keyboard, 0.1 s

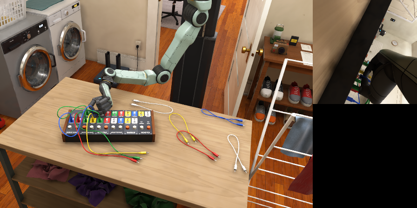R -272 911 1109, -64 24 -73, 75 -3 -66, 0, tips 22 42 129, 25 64 132, 8 54 76, -14 52 68. Base. Camera 993, 4 60 80, 100 -6 0

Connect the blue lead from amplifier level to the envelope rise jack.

> d1 f1 w2
